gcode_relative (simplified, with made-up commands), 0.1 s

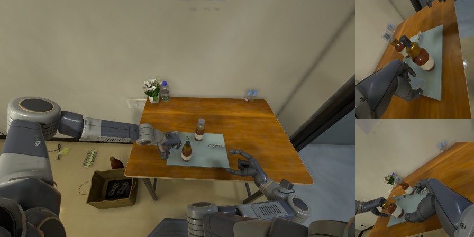R 387 -215 128, 34 90 -26, 93 -36 0, 70, tips 15 4 125, 24 89 125, 6 89 125, -10 41 66, -21 39 60. L 476 39 50, 0 0 -100, -58 82 0, 24, tips 16 -20 125, 15 -74 125, 6 -44 75, -10 -40 66, -22 -39 60. Base. Camera 113 3 692, 67 2 -74, 3 -100 0

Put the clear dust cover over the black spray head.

T2 G91 G1 X-0.1 Y0.0 Z-0.4 A0.0 B0.0 C0.0 S16.9
T2 M100 (thumb) 0.0 -1.6 0.0
T2 M100 (index) 0.1 3.0 0.0
